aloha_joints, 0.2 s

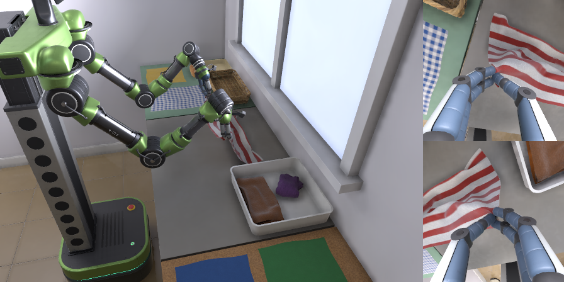R joints 5 36 97 46 -107 127, 661 -188 174, 13 7 -99, -34 -93 -11, 0, tips 0 -5 146, 12 8 148, -12 1 146. L joints 6 35 100 46 -107 122, 660 196 175, 20 -6 -98, 27 -96 11, 0, tips 0 6 146, 12 -5 148, -12 -6 148. Torso joints 497. Base. Camera 346 -1266 975, 18 78 -60, 97 -23 -1
[0.109, 0.607, 1.746, 0.808, -1.867, 2.127, 0.00, 0.000, 0.006, 0.146, 0.012, -0.005, 0.148, -0.012, -0.006, 0.148, 0.095, 0.637, 1.698, 0.794, -1.862, 2.225, 0.00, 0.000, -0.005, 0.146, 0.012, 0.008, 0.148, -0.012, 0.001, 0.146, 0.497, 0.000, 0.000, 0.000]

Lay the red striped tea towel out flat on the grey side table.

[0.122, 0.446, 1.889, 0.819, -1.865, 2.116, 0.00, 0.000, -0.008, 0.140, 0.012, 0.006, 0.143, -0.012, 0.005, 0.143, 0.107, 0.476, 1.847, 0.805, -1.863, 2.217, 0.00, 0.000, 0.006, 0.140, 0.012, -0.005, 0.143, -0.012, -0.006, 0.143, 0.497, 0.000, 0.000, 0.000]
